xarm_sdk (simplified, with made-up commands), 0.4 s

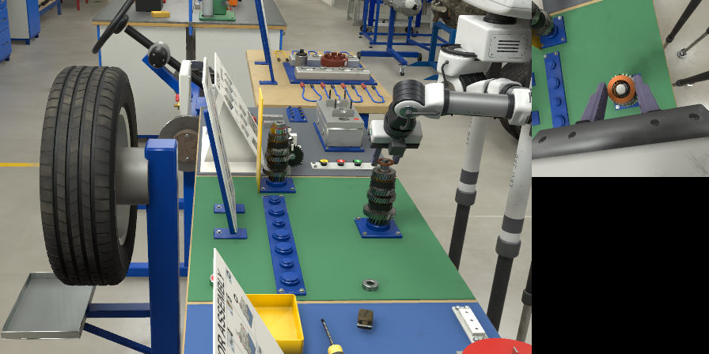R 466 166 189, -1 -58 -82, -100 0 0, 40. Base. Camera 883 1626 748, -8 -92 -38, -100 8 4
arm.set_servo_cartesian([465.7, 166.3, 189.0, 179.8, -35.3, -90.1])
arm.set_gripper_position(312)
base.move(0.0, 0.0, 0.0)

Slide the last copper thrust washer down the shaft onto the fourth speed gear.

arm.set_servo_cartesian([465.9, 165.7, 169.1, 179.8, -35.2, -90.2])
arm.set_gripper_position(9)
